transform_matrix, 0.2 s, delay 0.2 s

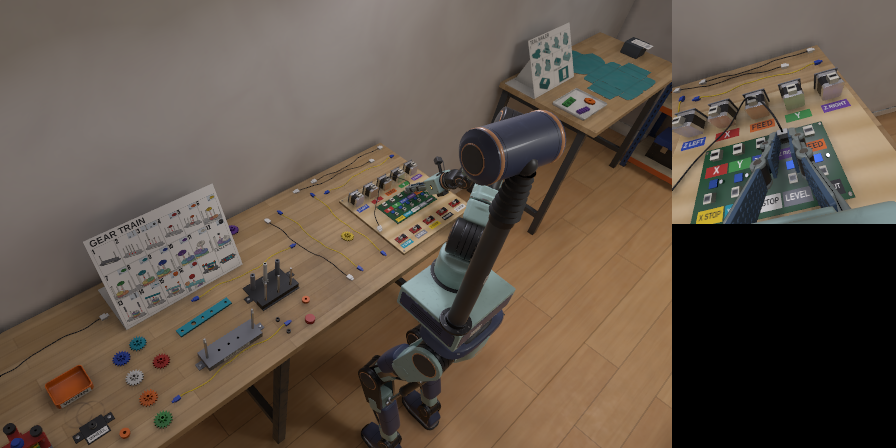R 480 -351 57, 71 1 -70, 1 -100 0, 16. Base. Camera -397 1000 1384, 48 -52 -71, -66 -75 9
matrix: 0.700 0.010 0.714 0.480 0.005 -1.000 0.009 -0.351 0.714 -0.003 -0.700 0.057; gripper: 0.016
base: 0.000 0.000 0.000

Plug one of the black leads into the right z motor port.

matrix: 0.711 0.009 0.703 0.480 0.004 -1.000 0.009 -0.351 0.703 -0.003 -0.711 0.050; gripper: 0.000
